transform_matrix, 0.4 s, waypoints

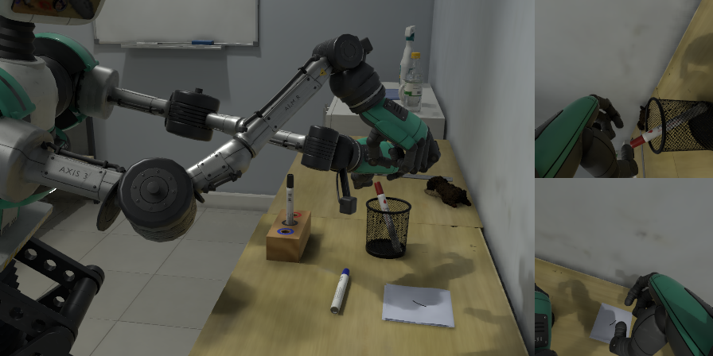R 712 -109 970, 4 28 -96, 93 -36 -6, 15, tips 18 26 106, 18 68 107, 6 44 74, -10 40 66, -22 39 60. L 724 84 892, 16 77 -62, -97 -2 -26, 15, tips 17 -25 106, 18 -67 108, 6 -44 74, -10 -40 66, -21 -39 60. Base. Camera 472 -1024 1259, 3 95 -31, 100 -3 0
right matrix: 0.360 0.932 0.044 0.712 0.890 -0.357 0.285 -0.109 0.281 -0.064 -0.958 0.970; gripper: 0.015; thumb: 0.018 0.026 0.106; index: 0.018 0.068 0.107; middle: 0.006 0.044 0.074; ring: -0.010 0.040 0.066; little: -0.022 0.039 0.060
left matrix: 0.211 -0.965 0.156 0.724 -0.643 -0.017 0.766 0.084 -0.737 -0.261 -0.624 0.892; gripper: 0.015; thumb: 0.017 -0.025 0.106; index: 0.018 -0.067 0.108; middle: 0.006 -0.044 0.074; ring: -0.010 -0.040 0.066; little: -0.021 -0.039 0.060
base: 0.000 0.000 0.000

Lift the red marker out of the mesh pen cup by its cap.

right matrix: 0.365 0.930 0.043 0.712 0.888 -0.362 0.285 -0.110 0.281 -0.066 -0.957 0.970; gripper: 0.014; ring: -0.010 0.040 0.065; little: -0.021 0.039 0.060
left matrix: 0.216 -0.963 0.161 0.733 -0.649 -0.018 0.761 0.120 -0.730 -0.269 -0.628 0.862; thumb: 0.017 -0.026 0.106
